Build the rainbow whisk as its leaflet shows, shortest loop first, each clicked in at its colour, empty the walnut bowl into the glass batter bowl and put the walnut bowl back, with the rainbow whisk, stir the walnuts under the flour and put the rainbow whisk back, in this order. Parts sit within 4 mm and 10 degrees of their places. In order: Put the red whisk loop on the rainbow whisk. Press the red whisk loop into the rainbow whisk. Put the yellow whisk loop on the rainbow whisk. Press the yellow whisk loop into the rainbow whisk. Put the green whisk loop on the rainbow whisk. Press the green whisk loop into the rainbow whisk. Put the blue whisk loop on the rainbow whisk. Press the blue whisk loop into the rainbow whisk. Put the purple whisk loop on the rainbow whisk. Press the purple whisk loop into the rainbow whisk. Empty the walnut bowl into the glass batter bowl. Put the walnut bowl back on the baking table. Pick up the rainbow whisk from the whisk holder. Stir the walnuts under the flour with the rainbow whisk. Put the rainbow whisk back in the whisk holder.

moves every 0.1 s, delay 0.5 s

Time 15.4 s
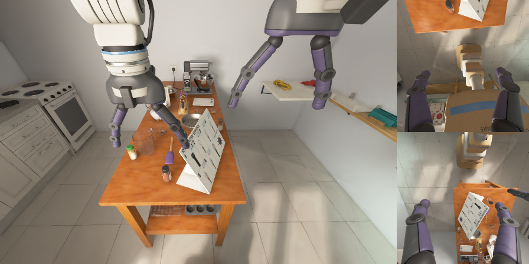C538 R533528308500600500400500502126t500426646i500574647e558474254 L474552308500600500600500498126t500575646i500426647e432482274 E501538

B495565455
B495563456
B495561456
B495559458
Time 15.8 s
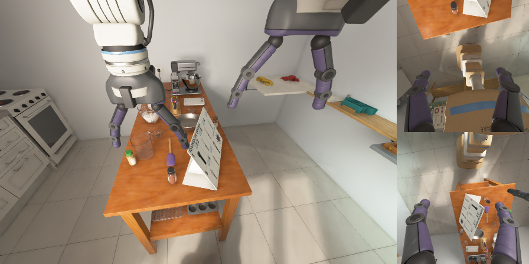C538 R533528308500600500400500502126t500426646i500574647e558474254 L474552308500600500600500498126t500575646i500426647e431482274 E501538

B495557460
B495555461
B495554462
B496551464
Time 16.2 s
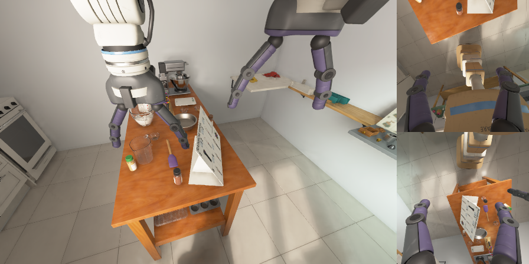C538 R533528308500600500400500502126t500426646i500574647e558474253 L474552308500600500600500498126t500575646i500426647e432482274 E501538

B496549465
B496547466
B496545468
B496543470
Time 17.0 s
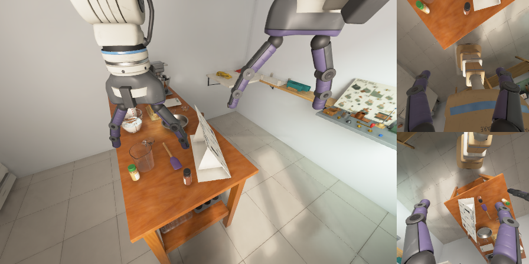C538 R533528308500600500400500502126t500426646i500574647e557474253 L474552308500600500600500498126t500575646i500426647e431482274 E501538

B497530479
B497527481
B498523484
B498520486
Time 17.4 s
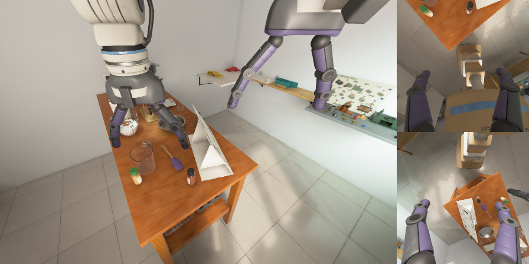C538 R533528308500600500400500502126t500426646i500574647e557474253 L474552308500600500600500498126t500575646i500426647e430482274 E501538

B498517488
B498514490
B499511492
B499508494
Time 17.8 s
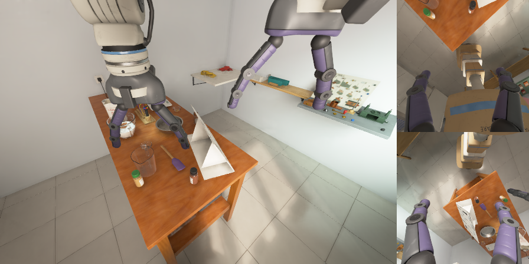C538 R533528308500600500400500502126t500426646i500574647e556474252 L474552308500600500600500498126t500575646i500426647e430482274 E501538

B500505496
hold
hold
hold
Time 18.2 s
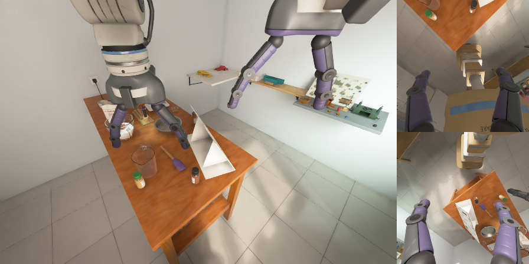C538 R533528308500600500400500502126t500426646i500574647e556474252 L474552308500600500600500498126t500575646i500426647e429482274 E501538

hold
hold
hold
hold
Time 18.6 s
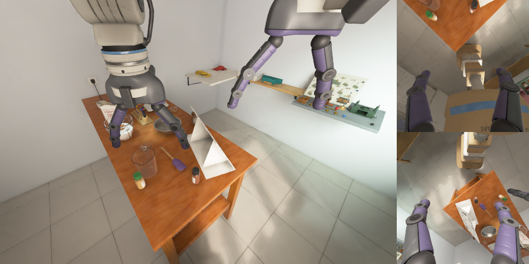C538 R533528308500600500400500502126t500426646i500574647e555474252 L474552308500600500600500498126t500575646i500426647e429482274 E501538

hold
hold
hold
B500502499
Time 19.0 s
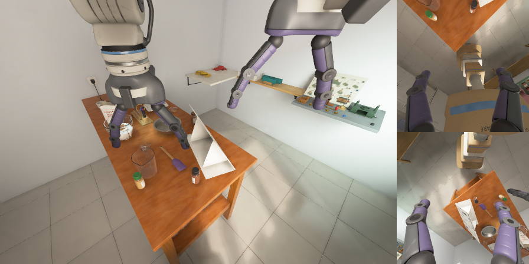C538 R533528308500600500400500502126t500426646i500574647e555474252 L474552308500600500600500498126t500575646i500426647e429482274 E501538

B499504497
B499507495
B499510493
B498513491
B498517489
B498520487
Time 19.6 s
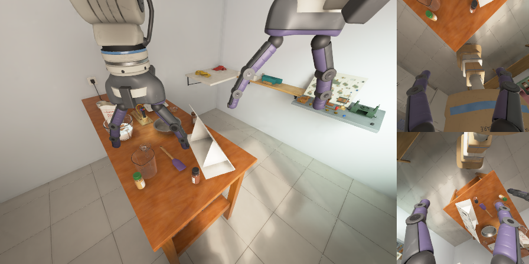C538 R533528308500600500400500502126t500426646i500574647e555474252 L473552308500600500600500498126t500575646i500426647e428482274 E501538

B497522485
B496524483
B496528481
B497531479
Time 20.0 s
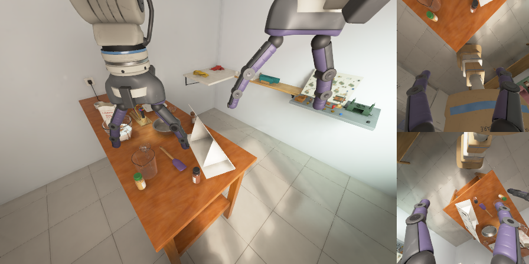C538 R533528308500600500400500502126t500426646i500574647e555474252 L473552308500600500600500498126t500575646i500426647e429482274 E501538

B497533477
B496535475
B495537474
B495541472
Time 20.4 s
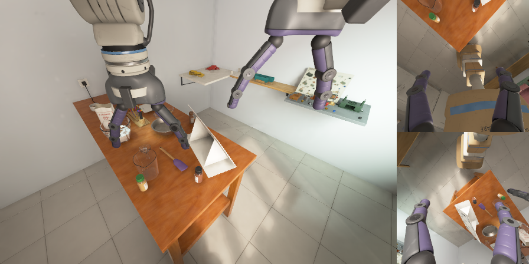C538 R533528308500600500400500502126t500426646i500574647e556474252 L474552308500600500600500498126t500575646i500426647e429482274 E501538

B495543471
B495546469
B495547468
B494549466
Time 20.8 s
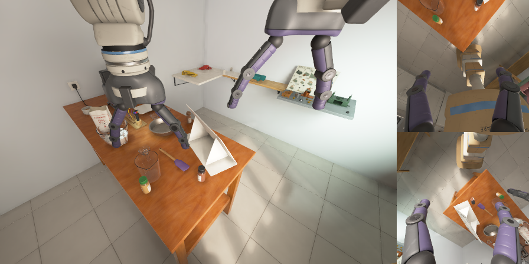C538 R533528308500600500400500502126t500426646i500574647e557474252 L474552308500600500600500498126t500575646i500426647e430482274 E501538

B494552464
B494555462
B494555463
B494557461
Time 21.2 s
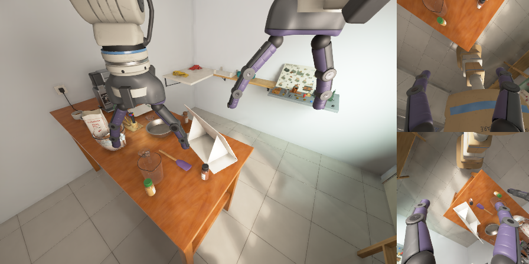C538 R533528308500600500400500502126t500426646i500574647e557474253 L474552308500600500600500498126t500575646i500426647e430482274 E501538

B494560459
B494561458
B494562457
B493564456
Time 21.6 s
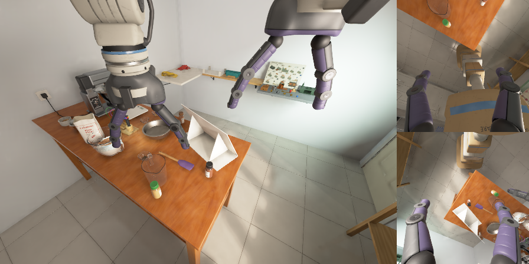C538 R533528308500600500400500502126t500426646i500574647e557474253 L474552308500600500600500498126t500575646i500426647e431482274 E501538

B493565456
B493566456
B494566455
B494567454
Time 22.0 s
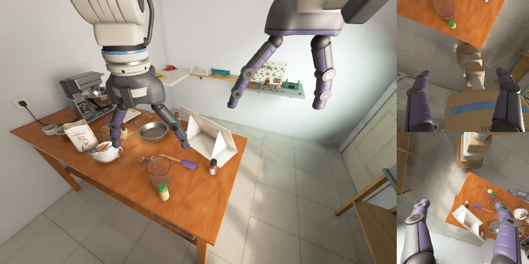C538 R533528308500600500400500502126t500426646i500574647e558474253 L474552308500600500600500498126t500575646i500426647e431482274 E501538

B493568453
B493569452
B493569452
B493569454
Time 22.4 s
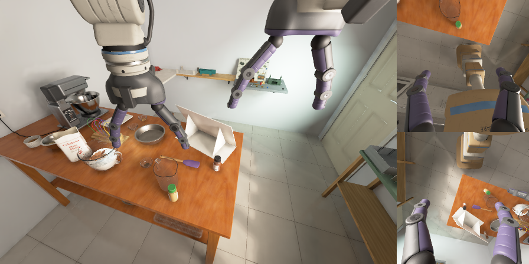C538 R533528308500600500400500502126t500426646i500574647e558474253 L474552308500600500600500498126t500575646i500426647e431482274 E501538

B493570453
B494570452
B494567453
B493569453
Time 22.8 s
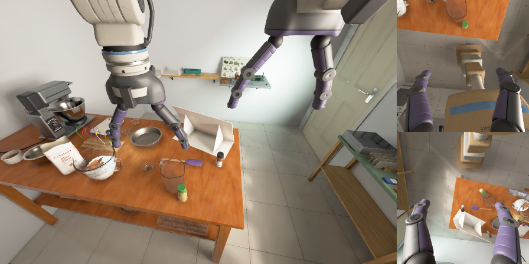C538 R533528308500600500400500502126t500426646i500574647e558474253 L474552308500600500600500498126t500575646i500426647e431482274 E501538

B493568454
B493567454
B493566455
B494566455
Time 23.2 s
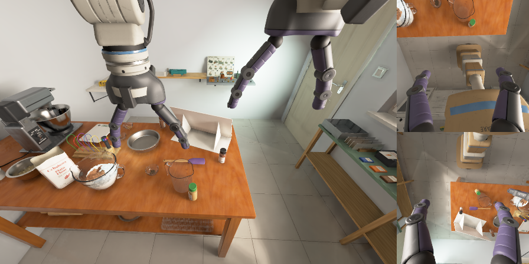C538 R533528308500600500400500502126t500426646i500574647e558474254 L474552308500600500600500498126t500575646i500426647e432482274 E501538

B494564456
B494565455
B493564456
B493562458
